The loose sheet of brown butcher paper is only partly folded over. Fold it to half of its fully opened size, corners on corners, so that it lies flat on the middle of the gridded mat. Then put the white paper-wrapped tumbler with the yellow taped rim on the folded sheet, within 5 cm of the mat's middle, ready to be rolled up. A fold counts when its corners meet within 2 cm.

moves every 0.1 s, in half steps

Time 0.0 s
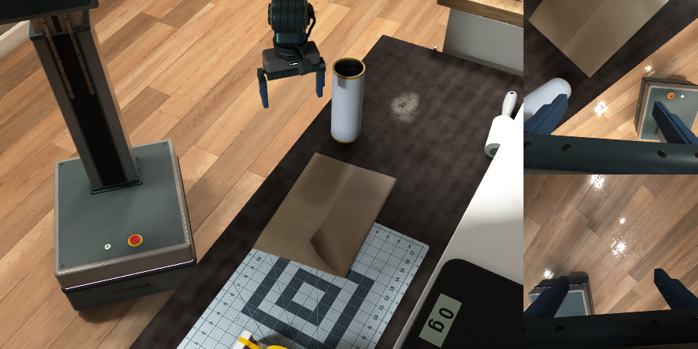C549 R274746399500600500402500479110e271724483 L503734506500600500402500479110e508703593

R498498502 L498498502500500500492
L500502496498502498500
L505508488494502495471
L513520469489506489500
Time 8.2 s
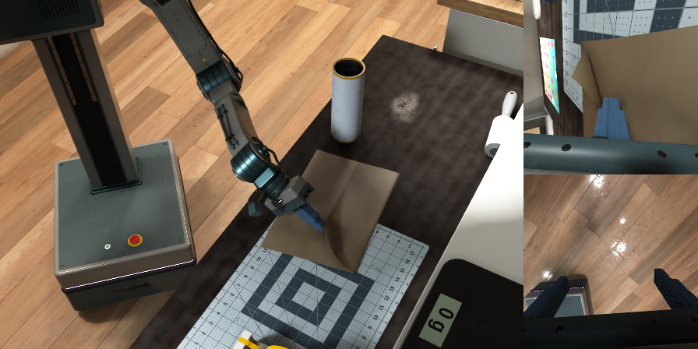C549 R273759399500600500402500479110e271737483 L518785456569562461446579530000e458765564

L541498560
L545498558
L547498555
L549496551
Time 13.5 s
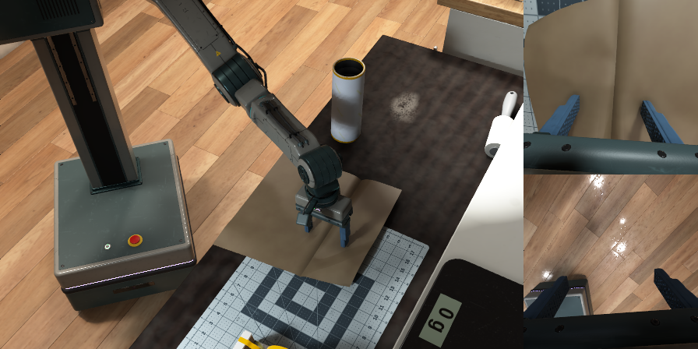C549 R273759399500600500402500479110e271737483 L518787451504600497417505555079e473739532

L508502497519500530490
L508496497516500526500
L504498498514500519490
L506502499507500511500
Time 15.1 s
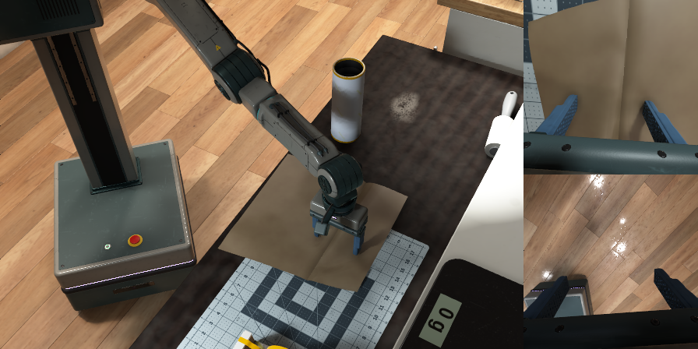C549 R273759399500600500402500479110e271737483 L524788447500600500417500555084e474730523

hold
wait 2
L500498502
L498486504
L491464507
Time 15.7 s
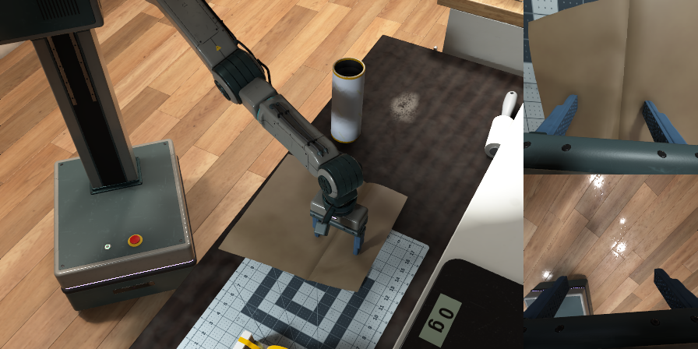C549 R273759399500600500402500479110e271737483 L524787447500600500417500555084e474730523

L484444517500500500490
L474444540500498500500
L466456563500496500481
L462478581
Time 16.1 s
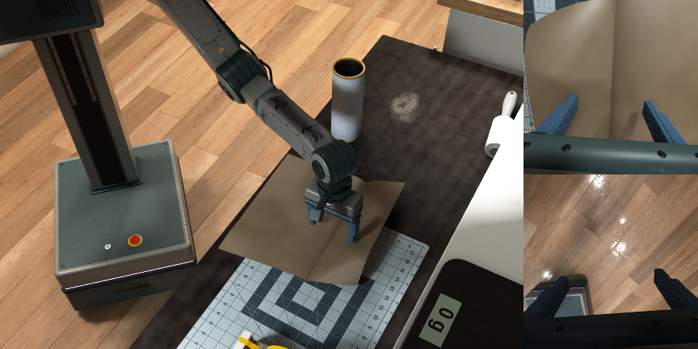C549 R273759399500600500402500479110e271737483 L521780452501600500416501554078e475736530

L462492585500496502484
L467500571502496502500
L477500554
L485500531
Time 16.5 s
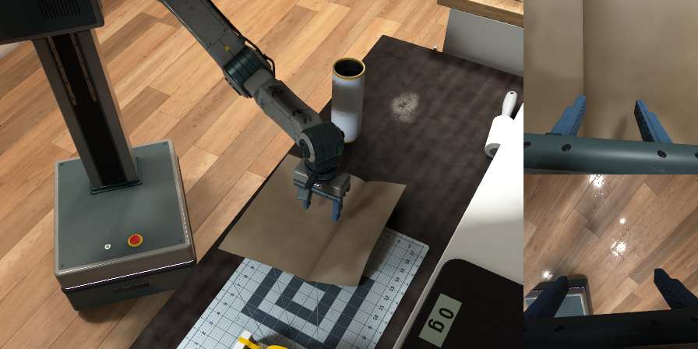C549 R273759399500600500402500479110e271737483 L516779463500600500415500553062e478743544

hold
hold
hold
hold
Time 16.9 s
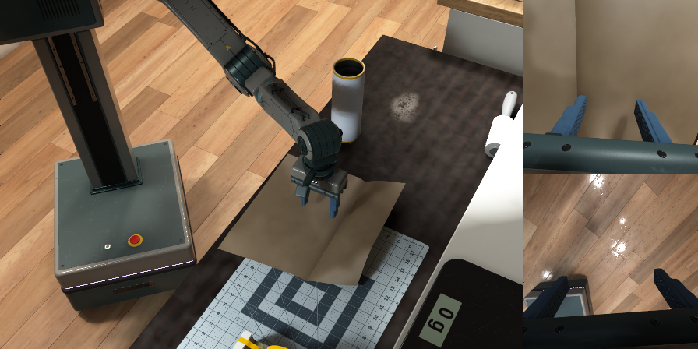C549 R273759399500600500402500479110e271737483 L515779465500600500415500552062e478744545

L500508504
L500520504
L500532504
L498538502
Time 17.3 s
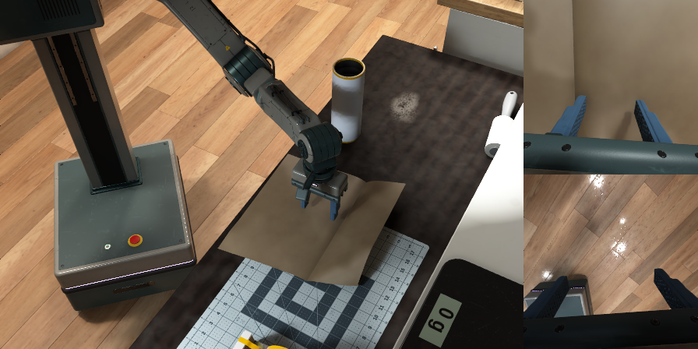C549 R273759399500600500402500479110e271737483 L515783465500600500415500552062e478745546

L498536502
L498532502
L500520502
L500510502
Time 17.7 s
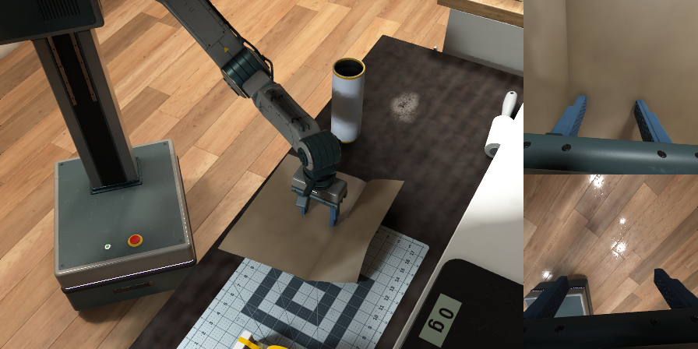C549 R273759399500600500402500479110e271737483 L515788465500600500415500552062e476746546

hold
hold
L500504502500500500493
hold
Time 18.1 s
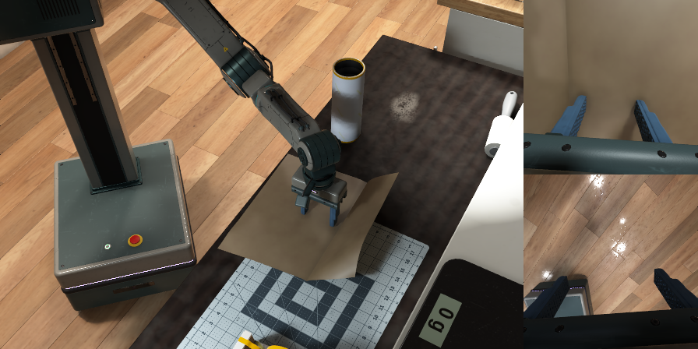C549 R273759399500600500402500479110e271737483 L515788465500600500415500552062e476746546

hold
hold
L500504502500498500490
L500504502500498500490
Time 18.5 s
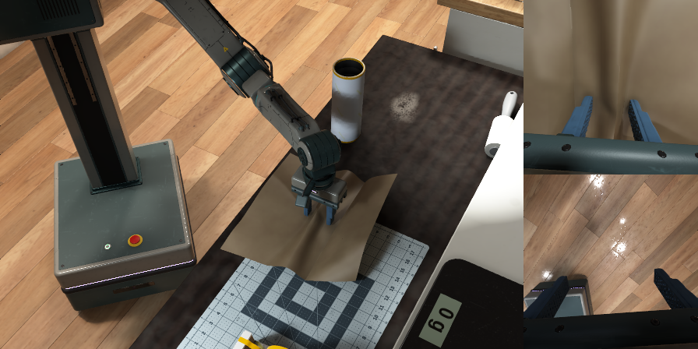C549 R273759399500600500402500479110e271737483 L515788465500600500415500552046e476746546

L500504502500500500490
L500504502500500500490
hold
L500504502500500500503
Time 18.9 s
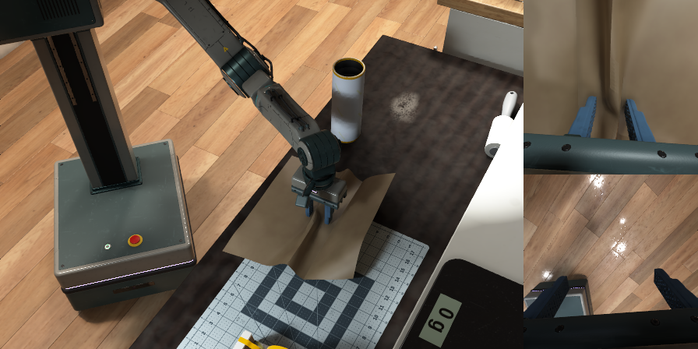C549 R273759399500600500402500479110e271737483 L515788465500600500415500552037e476746546

L500502502500500500490
L500502502500500500490
L500502502500500500490
L500502502500500500490
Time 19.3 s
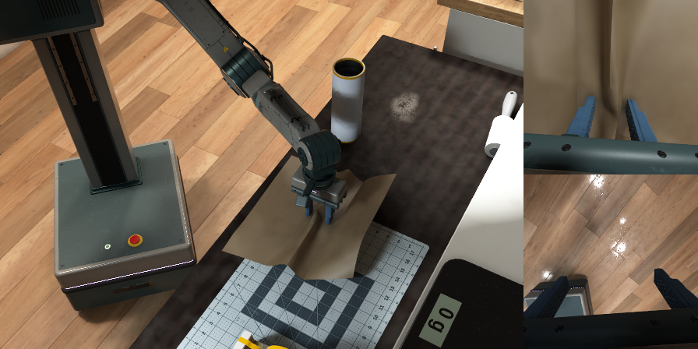C549 R273759399500600500402500479110e271737483 L515788465500600500415500552038e476746546

hold
hold
L500502502500500500490
L500502502500500500490
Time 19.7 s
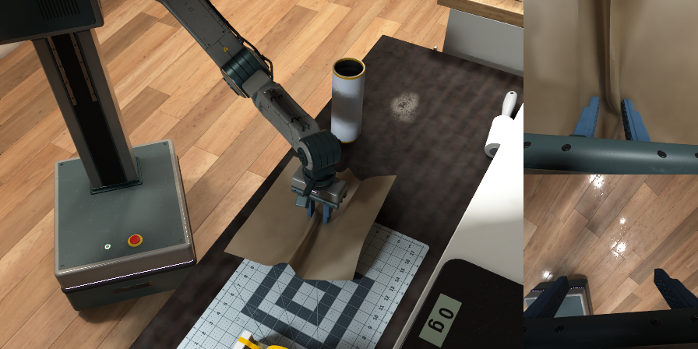C549 R273759399500600500402500479110e271737483 L515788465500600500415500552029e476746546

L500502502500500500490
hold
L500502502500500500495
hold
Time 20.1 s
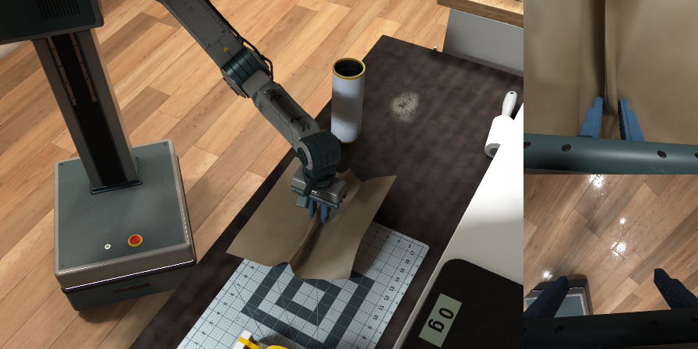C549 R273759399500600500402500479110e271737483 L515788465500600500415500552020e476746546

hold
hold
hold
hold
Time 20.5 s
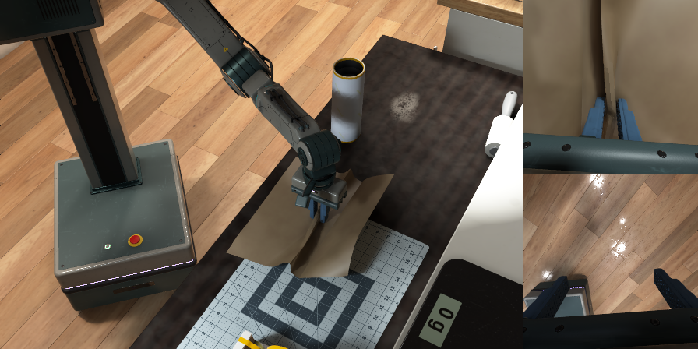C549 R273759399500600500402500479110e271737483 L515788465500600500415500552016e476746546

L500502502500500500492
hold
hold
hold
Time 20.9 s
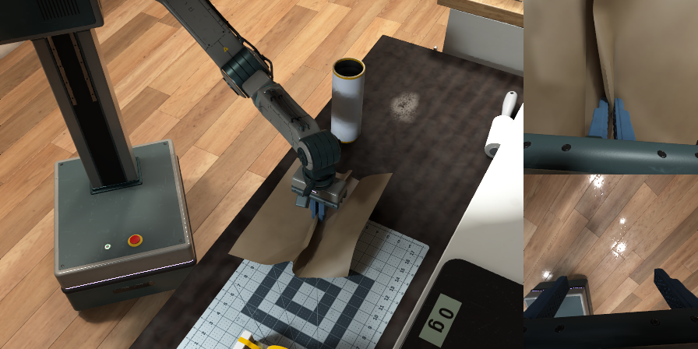C549 R273759399500600500402500479110e271737483 L515788465500600500415500552007e476746546

hold
hold
hold
hold
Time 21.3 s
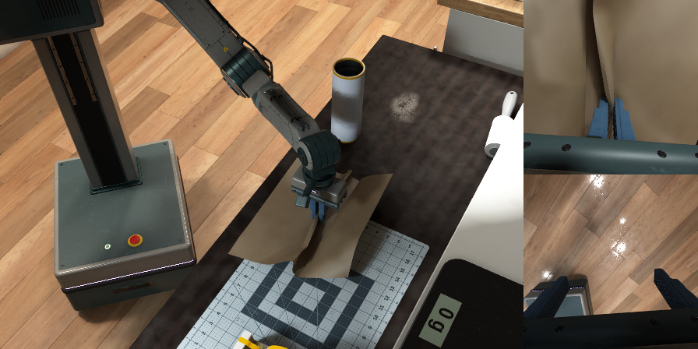C549 R273759399500600500402500479110e271737483 L515788465500600500415500552007e476746546

hold
hold
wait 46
L500490502
L498472500498500498500
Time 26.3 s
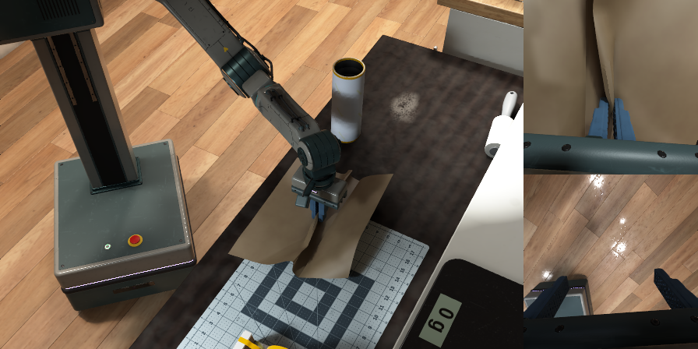C549 R273759399500600500402500479110e271737483 L515787465500600500415500552006e476746546

L496440498497500494495
L495410491493500489500
L492392483488500481500
L490386475483500470500
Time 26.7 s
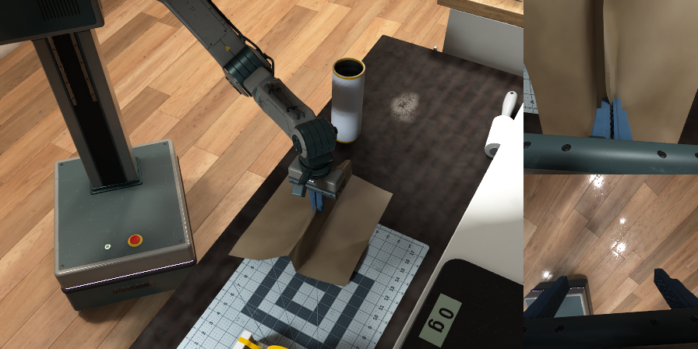C549 R274759399500600500402500479110e271737483 L514776464505600497415506552002e478745547

L487394467479502466500
L486406460479500464500
L490426459477502464500
L492442459475500462500
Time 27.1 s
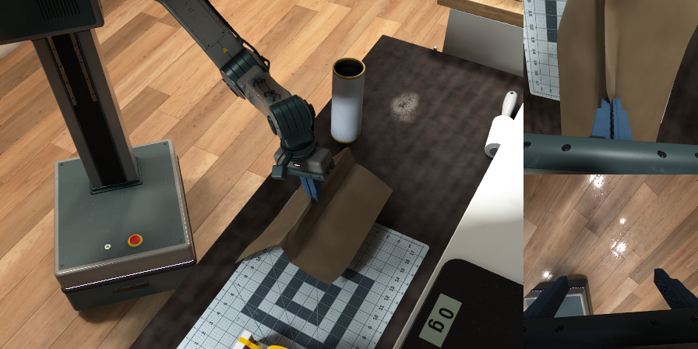C549 R273759399500600500402500479110e271737483 L512761458524596485418528551002e475746545

L494456459474502459500
L494462457474502457500
L494466455474502457500
L494468453474500457500
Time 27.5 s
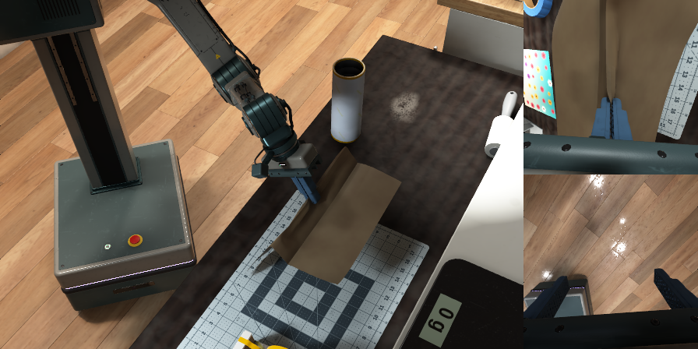C549 R273759399500600500402500479110e271737483 L512755451544585472428552545002e469751544

L494474453474500457500
L495478451474500457500
L496484453474502457500
L496488455472502457500
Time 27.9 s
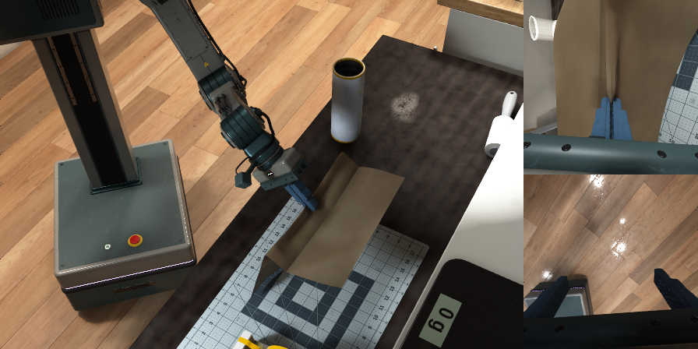C549 R273759399500600500402500479110e271737483 L511752443562568461442573537002e460756543

L498494458472502457500
L498496458472502457500
L498500460474502457500
L496502459474502457500
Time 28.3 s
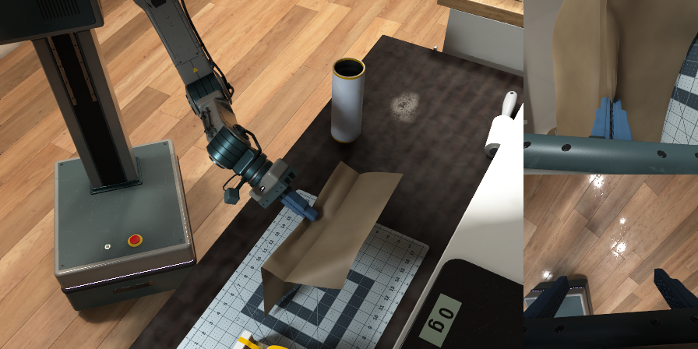C549 R273759399500600500402500479110e271737483 L511751436575546452461589525002e451761544

L496504459474500457500
L496504459474502457500
L495506463475502462500
L493504467479502466500
